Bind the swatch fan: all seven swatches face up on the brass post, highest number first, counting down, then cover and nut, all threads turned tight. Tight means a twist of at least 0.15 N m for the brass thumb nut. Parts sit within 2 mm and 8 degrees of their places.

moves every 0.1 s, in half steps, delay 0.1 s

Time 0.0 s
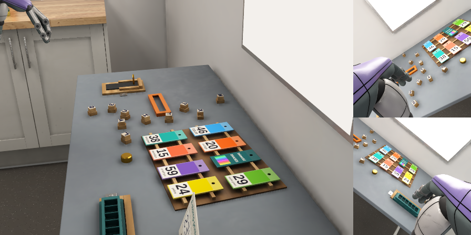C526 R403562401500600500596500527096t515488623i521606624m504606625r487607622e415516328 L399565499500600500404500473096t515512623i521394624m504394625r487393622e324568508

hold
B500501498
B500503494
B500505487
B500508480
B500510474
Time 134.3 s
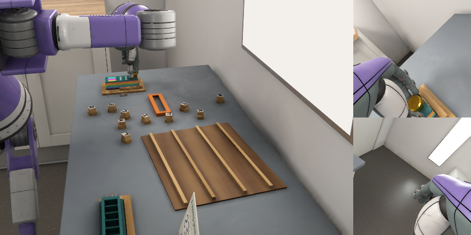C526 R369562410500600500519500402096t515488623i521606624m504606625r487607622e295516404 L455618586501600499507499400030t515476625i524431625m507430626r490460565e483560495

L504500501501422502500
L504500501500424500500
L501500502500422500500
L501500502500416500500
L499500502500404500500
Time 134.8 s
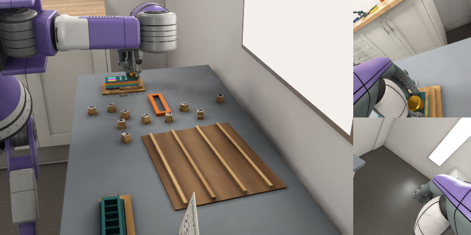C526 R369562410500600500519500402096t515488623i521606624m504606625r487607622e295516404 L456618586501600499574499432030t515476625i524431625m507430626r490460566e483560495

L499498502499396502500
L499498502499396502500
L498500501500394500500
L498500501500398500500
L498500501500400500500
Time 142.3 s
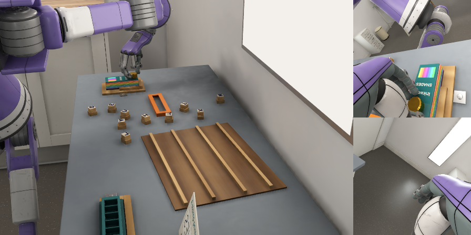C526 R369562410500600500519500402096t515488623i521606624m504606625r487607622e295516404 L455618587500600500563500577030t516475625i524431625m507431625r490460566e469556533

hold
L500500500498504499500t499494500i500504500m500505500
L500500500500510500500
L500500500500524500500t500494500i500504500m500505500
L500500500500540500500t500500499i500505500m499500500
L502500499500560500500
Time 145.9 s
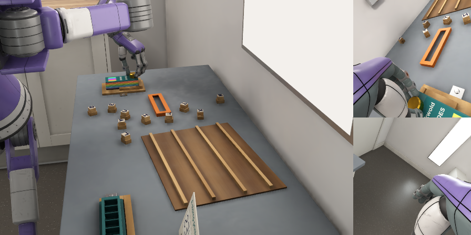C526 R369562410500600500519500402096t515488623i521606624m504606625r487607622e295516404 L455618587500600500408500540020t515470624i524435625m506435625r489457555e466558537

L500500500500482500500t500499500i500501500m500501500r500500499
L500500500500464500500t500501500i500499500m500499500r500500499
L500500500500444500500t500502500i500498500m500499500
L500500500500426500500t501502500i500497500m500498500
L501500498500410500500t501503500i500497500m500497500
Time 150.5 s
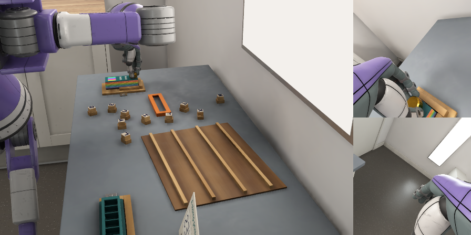C526 R369562410500600500519500402096t515488623i521606624m504606625r487607622e295516404 L455618586500600501472501404017t517469624i524437625m506436625r490458556e482558501

hold
L499500502498508499500
L499500502498518499500
L498500501500528500500
L498500501500534500500t497473489
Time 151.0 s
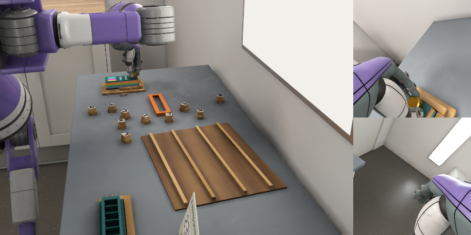C526 R369562410500600500519500402096t515488623i521606624m504606625r487607622e295516404 L455618586500600500463500407017t517469624i524437625m506436625r490457556e481558504

L498500501498530499500
L499500502498524499500
L499500502500514500500
hold
Lt496474490
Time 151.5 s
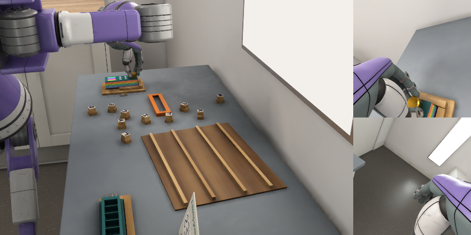C526 R369562410500600500519500402096t515488623i521606624m504606625r487607622e295516404 L455618587500600501445500416017t517469624i524437625m506436626r490457556e480558509

hold
L499502502498502499500
L499502502498512499500
L499502502500522500500
L499502504500526500500
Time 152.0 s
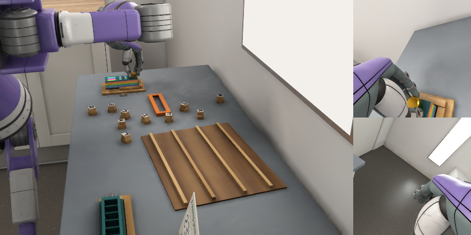C526 R369562410500600500519500402096t515488623i521606624m504606625r487607622e295516404 L455618587500600500440500420017t517469624i524437625m506435626r490457556e480558511

L499502504498526499500
L499502502498518499500t495474489
hold
L499502502
hold
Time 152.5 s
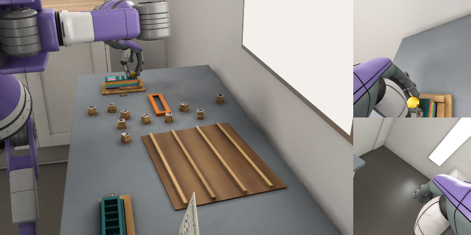C526 R369562410500600500519500402096t515488623i521606624m504606625r487607622e295516404 L455618587500600500429500430018t516469624i524438625m506436626r490457556e478558515

L499502502500502500500
L499502502500508500500
L499502502498516499500
L499502502498522499500
L499502502500522500500
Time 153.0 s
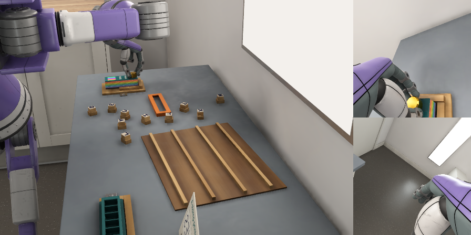C526 R369562410500600500519500402096t515488623i521606624m504606625r487607622e295516404 L455618587500600500424500435018t516469624i524438625m506436626r490457556e477558518

hold
hold
L501502502498502499500
hold
L499502502498504499500
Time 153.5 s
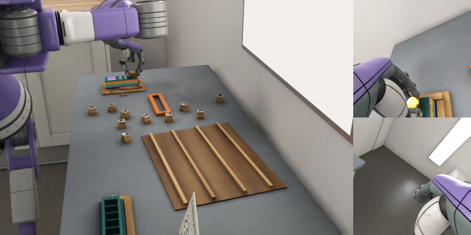C526 R369562410500600500519500402096t515488623i521606624m504606625r487607622e295516404 L455618587500600500419500441018t516469624i524438625m506436626r490457556e477558519

L499502502500512500500
L501502502499522502500
L501502502498528501500t495474490
L501502502498528499500
hold
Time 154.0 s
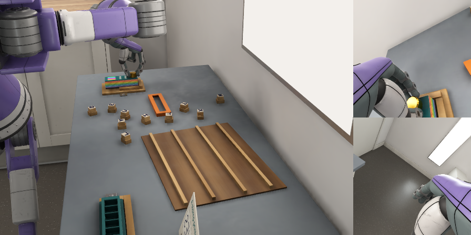C526 R369562410500600500519500402096t515488623i521606624m504606625r487607622e295516404 L455618587500600500411500455018t516469624i523438625m506436626r490457556e475558523

L501502502500506500500
hold
L501504502498502499500
hold
L502504501498504499500
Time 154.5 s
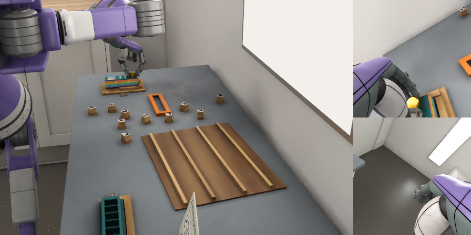C526 R369562410500600500519500402096t515488623i521606624m504606625r487607622e295516404 L455618587500600500409500459018t516470624i523438625m506436626r490457556e474558524

L501504502500512500500
L501502502500522500500
L501502502498528499500t494473490i499511496
L501504502498528499500
L502504501498518499500
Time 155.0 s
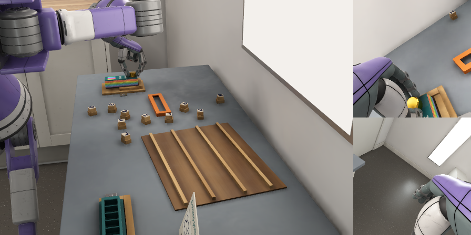C526 R369562410500600500519500402096t515488623i521606624m504606625r487607622e295516404 L455618587500600500403500474018t516470624i524439625m506436626r490457556e472559528

hold
hold
L502500501500502500500t501473490i497510497m500513495
hold
Lt502479493i498508497m499510496
Lt500493498i500503499m499504499
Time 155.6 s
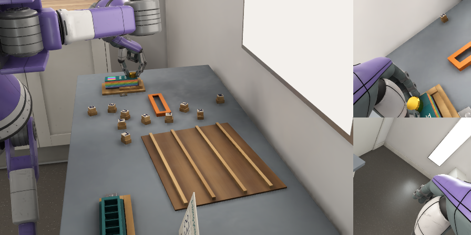C526 R369562410500600500519500402096t515488623i521606624m504606625r487607622e295516404 L455618587500600501402500479018t510470624i524438625m507437625r490457556e472559528

Lt500501500i501500500m499500500
Lt499501500i500499500m500499500
Lt499501500i500498500m500498500
Lt499501500i500498500m501497500
Lt500505500i500495500m500494500r500501502
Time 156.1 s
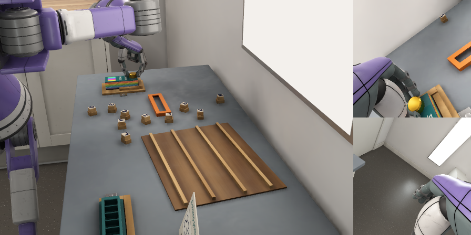C526 R369562410500600500519500402096t515488623i521606624m504606625r487607622e295516404 L455618587500600500402500480023t510473624i525435625m506435626r490457556e472559528

Lt503506500i499493500r500501505
Lt504504500i499495500r500502506
Lt504501500r500502506
Lt502499500r500501505
hold
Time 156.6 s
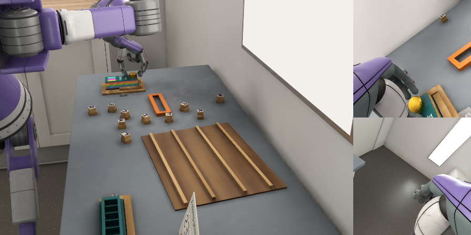C526 R369562410500600500519500402096t515488623i521606624m504606625r487607622e295516404 L455618587500600500402500480033t514478625i524429625m506430626r490460564e472559528

L500500500500498500500
L500500500500486500500r500500501
L501500498500470500500t501500500
L501500496500450500500
L501500496500434500500
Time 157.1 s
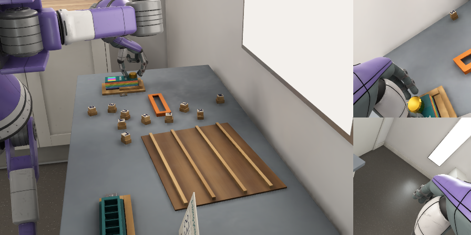C526 R369562410500600500519500402096t515488623i521606624m504606625r487607622e295516404 L455618587500600500409500458033t515477625i524429625m506430626r490460566e475558523

L501498498500424500500
L502498501500424500500
L500498500500438500500
L501500498500460500500
L500500500502480501500
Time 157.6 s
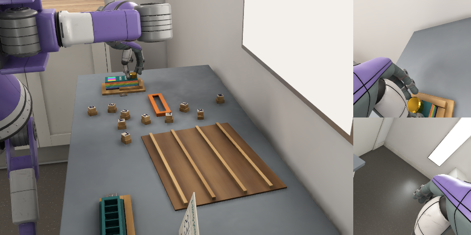C526 R369562410500600500519500402096t515488623i521606624m504606625r487607622e295516404 L455618586501600500449500414033t515477625i524429625m506430626r490460566e480558508

L500500500501494502500
hold
hold
Lt500497500i500502501m500503500
Lt500494500i500504501m500506500
L498500501i500505500
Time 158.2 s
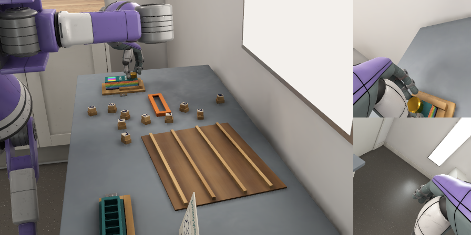C526 R369562410500600500519500402096t515488623i521606624m504606625r487607622e295516404 L455618586500600500451500413030t515476625i524430626m506431626r490460566e481558507

Lt500495500i500507500m500506500
L500500500t500495500i500507500m500501500
Lt499500500i500506500
Lt500493498i499504498m500505498
Lt501482495i498508497m500510496r500500498
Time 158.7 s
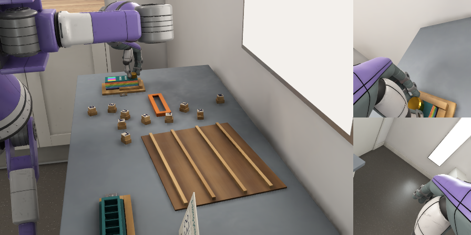C526 R369562410500600500519500402096t515488623i521606624m504606625r487607622e295516404 L455618587500600500451500413022t515473625i524437626m506435626r490460566e481558507

Lt502478493i498509497m500511496r500500497
Li498509497r500500497
Lt502478492i498511496m500511496r500500497
Lt502478492r500500497
Lt502477492i498512496r500500497
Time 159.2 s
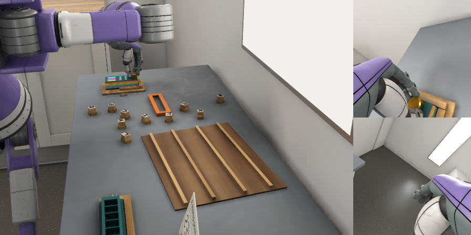C526 R369562410500600500519500402096t515488623i521606624m504606625r487607622e295516404 L455618586500600500451500413018t515470624i524437625m506437626r490460562e481558507

L500500500m499512495r500499497
L500500500498502499500t502476492r500499497
L500500500498508499500
L500500500500518500500t502475491i498513496r500499498
L500500500500530500500m500512495
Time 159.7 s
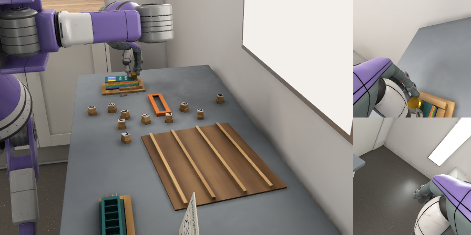C526 R369562410500600500519500402096t515488623i521606624m504606625r487607622e295516404 L455618586500600500447500415018t516470624i523437625m505437625r490459558e480558509

L500502500500536500500t501474490r500499499
L499502502500532500500t500471489i498515495m500513495r500499499
L500502500500524500500m500512495
L500502500500512500500t497471489
Lt496471489
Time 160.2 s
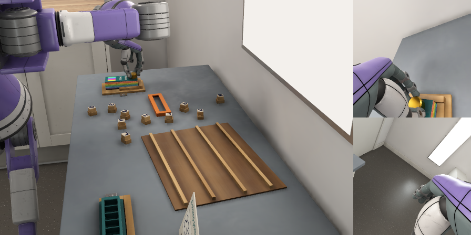C526 R369562410500600500519500402096t515488623i521606624m504606625r487607622e295516404 L455618586500600500427500432017t520470625i524437626m505439625r490457556e478558515

hold
Lt495472488
L500502500500504500500
L500502500500516500500t494472488
L500500500500528500500
L499500502500522500500t493472489
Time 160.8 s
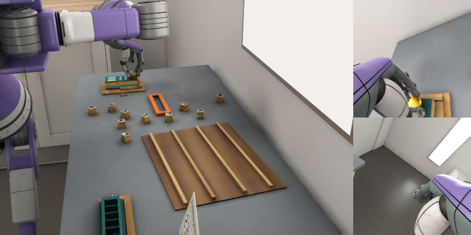C526 R369562410500600500519500402096t515488623i521606624m504606625r487607622e295516404 L455618586500600500420500440017t520470624i524437626m505438625r490457556e477558518

hold
Lt491473489
hold
L499502502500502500500
L499502502500514500500
L499502502500524500500t490473489
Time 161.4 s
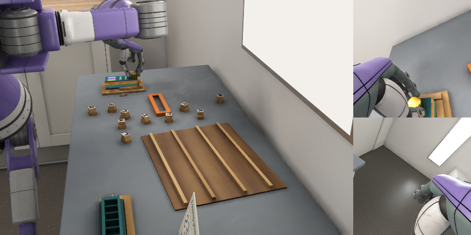C526 R369562410500600500519500402096t515488623i521606624m504606625r487607622e295516404 L455618586500600500417500444017t520470624i524437626m505438625r490457556e477558519

L499502502498520499500
hold
L502500501500502500500
hold
L500500500500504500500
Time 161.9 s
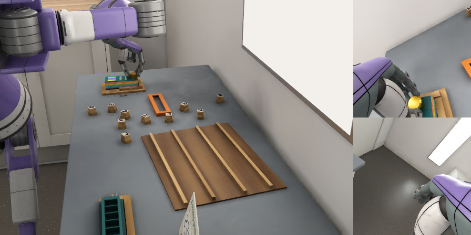C526 R369562410500600500519500402096t515488623i521606624m504606625r487607622e295516404 L455618586500600500412500453017t515470624i524437626m505439625r490457556e475559522

L500500500500514500500
L502502501500524500500
L500500500500520500500
L500500500
hold
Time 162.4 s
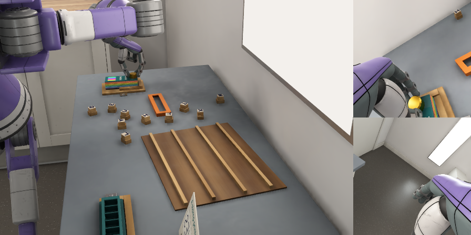C526 R369562410500600500519500402096t515488623i521606624m504606625r487607622e295516404 L455618586500600500407500464017t515470624i524437626m505439625r490457556e474559525

hold
L502502501499512502500e493492508
L502502501499522502500
L500500500500518500500
Lt505475491i497519493
Lt514485495i498514495m500507497
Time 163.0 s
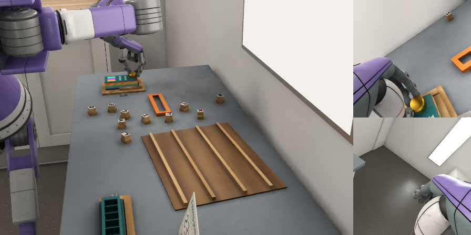C526 R369562410500600500519500402096t515488623i521606624m504606625r487607622e295516404 L455618587500600500403500475000t504454618i523446623m506445623r490457556e473558527

Lt511495500i500501500m500506498
Lt508498501i501495503m500506499r500499500
Lt506496499i500498501m500508497
Lt504511505i502492504m500500501r500502507
Lt504507505i502496504m500504501r500503510
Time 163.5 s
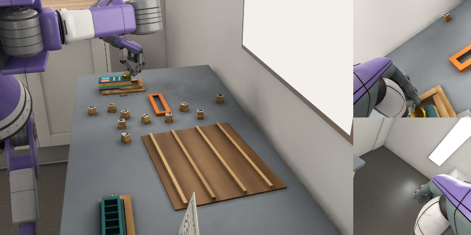C526 R369562410500600500519500402096t515488623i521606624m504606625r487607622e295516404 L455618587500600500403500475000t511452619i522451622m506444625r490457556e473558527

hold
Lt501499501i500504500m500505500r500501504
Lt501495498m500503498
Lt502484494i498509497m499508496r500500498
Lt503475488i496512494m499512493r500500497
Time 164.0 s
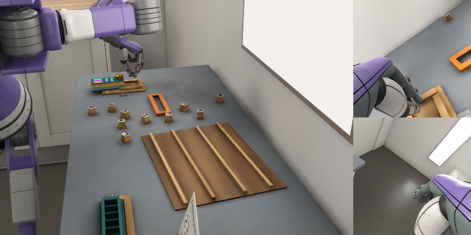C526 R369562410500600500519500402096t515488623i521606624m504606625r487607622e295516404 L455618587500600500403500475000t515458624i524449625m506449625r490460566e473558527

L500496500t503477489i497511495m499511494
L500484500t501493496i500499499m500499498r500500501
L494474498t500516501i501485501m499484501r500500502
L481476494t500527502i502476502m500478502r500500503
L467484492i501482501m499480502
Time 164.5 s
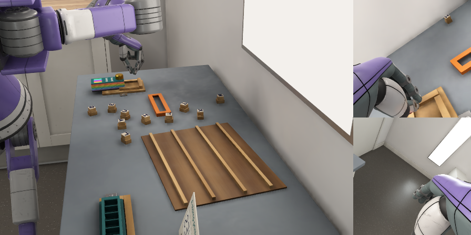C526 R369562410500600500519500402096t515488623i521606624m504606625r487607622e295516404 L454614586500600500403500475006t516461623i524441626m507441624r490460565e472557527

L455492491i499489499
L455502491
L467516492t499501500i499499499m500499499
L481524494
L492524498
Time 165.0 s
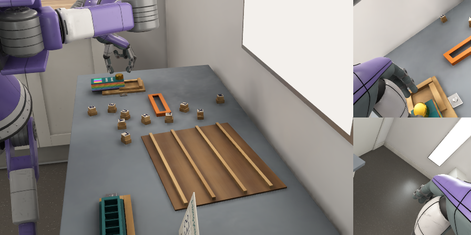C526 R369562410500600500519500402096t515488623i521606624m504606625r487607622e295516404 L444615584500600500403500475041t515481624i524426625m506426625r490460566e470557532

L498518499
hold
L502502501
hold
hold
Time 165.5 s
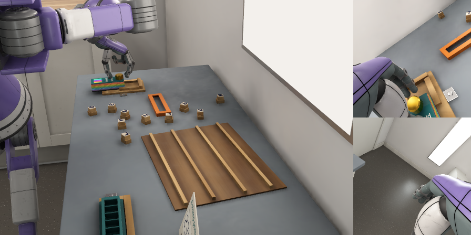C526 R369562410500600500519500402096t515488623i521606624m504606625r487607622e295516404 L443618584500600500403500475040t515481624i524426625m506425625r490460566e469558532

L500500500t500495500i500504500m500504500
Lt500494500
Li500504500m500504500
Lt500496500i500504500m500504500
Lt500496500i500504500m500504500
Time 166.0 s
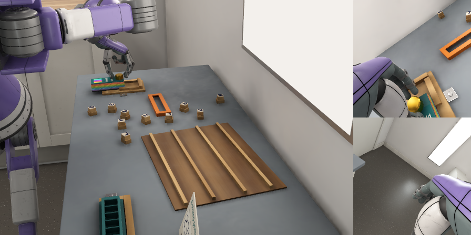C526 R369562410500600500519500402096t515488623i521606624m504606625r487607622e295516404 L443618584500600500403500475029t515475624i524431625m506430625r490460566e469558532

Lt500496500i500504500m500504500
Lt500496500i500504500m500504500
Lt500496500i500504500m500504500
Lt500499500i500499500m500499500
Lt500495498i499501499m500501499r500500499
Lt501491497i499503499m500504498r500500497
Lt501489497i499505499m500506498
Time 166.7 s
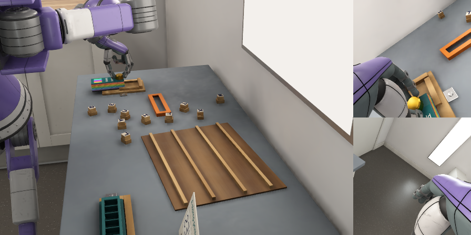C526 R369562410500600500519500402096t515488623i521606624m504606625r487607622e295516404 L443618584500600500403500475021t515471624i524435625m506434625r490460565e469558532

Lr500500497
Li499505499r500500497
Lr500500497
Lr500500497
hold
L504500501r500499497
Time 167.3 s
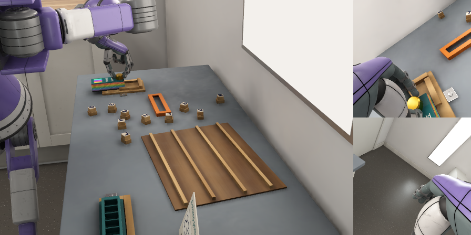C526 R369562410500600500519500402096t515488623i521606624m504606625r487607622e295516404 L443618584500600500403500475020t515470624i523435625m506435625r490460560e469558532

L510500503
L516500503500502500500
L520500504r500499499
L522500504500502500500
L522500504500502500500
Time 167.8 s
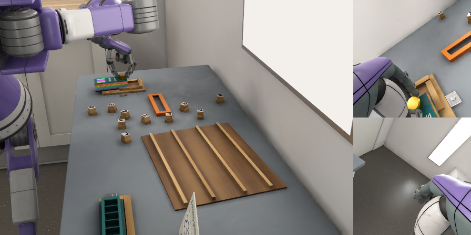C526 R369562410500600500519500402096t515488623i521606624m504606625r487607622e295516404 L447618585500600500403500476020t515470624i523435625m506435625r490458557e471558530

L524500505r500499499
L524500503
L522500502
L518500503
L513500504t500492498i500503499m500504499
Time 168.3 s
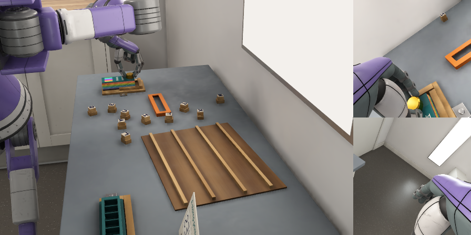C526 R369562410500600500519500402096t515488623i521606624m504606625r487607622e295516404 L453618586500600500403500477020t515470624i523436625m506435625r490457556e472558528

L510500503t500494498m500503499
L506500502
L504500501
Lt500493499i500502500
hold
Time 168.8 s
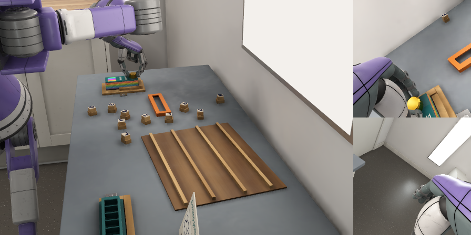C526 R369562410500600500519500402096t515488623i521606624m504606625r487607622e295516404 L455618586500600500403500476021t515471624i524436625m506435625r490457556e473558527

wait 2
Lt500495499m500502500
L500498500t500499500i500501500m500501500
L500496500t500501500i500499500m500499500
L500494500t500502500i500498500m500498500
L500484500t500502500i500497500m500498500
L500472500t500502500i500497500m500497500
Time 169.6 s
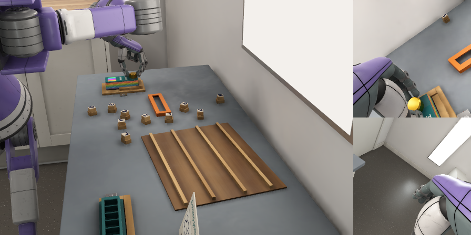C526 R369562410500600500519500402096t515488623i521606624m504606625r487607622e295516404 L455617586500600500403500477025t515473625i524434625m506433625r490457556e473557527

L498466499500492500500t500507500i500493500m500493500r500501503
L497468497500482500500t500512500i500488500m500488500r500502506
L494472492500474500500t500515500i500485500m500485500r500503507
L490476491500468500500m500490500r500501506
L486480490500464500500r500500504
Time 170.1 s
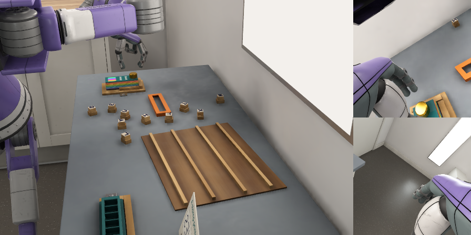C526 R369562410500600500519500402096t515488623i521606624m504606625r487607622e295516404 L454609585500600500407500462054t514487625i524419626m506418625r490460562e475556522

L483482487500464500500t501502500
L482484482500464500500
L480488482500464500500r500500501
L480488484500464500500
L480486484498464499500
